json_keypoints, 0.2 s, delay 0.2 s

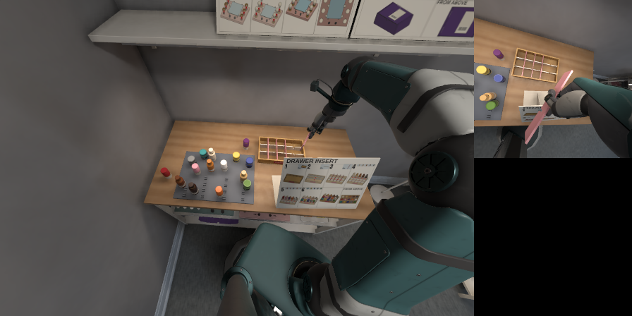R 465 202 388, -62 4 -78, 78 -7 -62, 0, tips 40 72 99, 20 43 118, 5 40 64. Base. Head 35 58. Camera -4 213 850, 43 30 -85, 58 -82 0
{"arm": {"points": [540.0, 197.9, 482.1, 457.7, 203.0, 394.4, 473.3, 201.7, 381.9], "thumb": [39.7, 72.3, 98.9], "index": [20.0, 43.5, 117.8], "middle": [5.4, 40.2, 64.4]}, "base": [0.0, 0.0, 0.000], "head": [0.615, 1.014]}

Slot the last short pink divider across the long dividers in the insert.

{"arm": {"points": [561.5, 203.6, 453.6, 479.0, 204.6, 365.9, 494.6, 204.0, 353.5], "thumb": [36.3, 70.3, 101.1], "index": [20.3, 46.3, 119.1], "middle": [5.4, 40.0, 64.8]}, "base": [0.1, 0.0, 0.000]}
